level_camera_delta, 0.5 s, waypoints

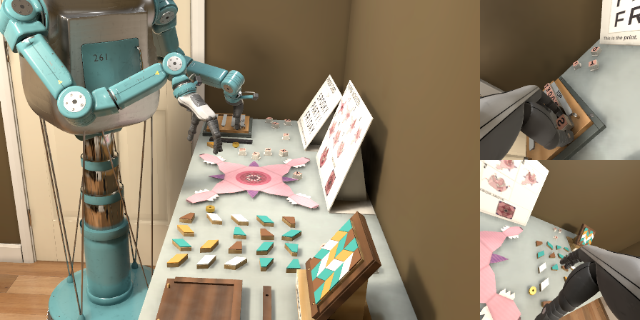R -87 535 1425, 0 100 0, 70 0 -71, 96, tips 15 -12 123, 21 106 124, 4 106 125. L 8 691 2053, 1 100 0, -4 0 -100, 17, tips 15 -24 124, 15 -68 125, 7 -45 63. Base. Camera 733, 1 38 93, 100 -3 0

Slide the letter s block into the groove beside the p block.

R500500500 L500481487500500500502t500500500i499497501m500500506 B500500500
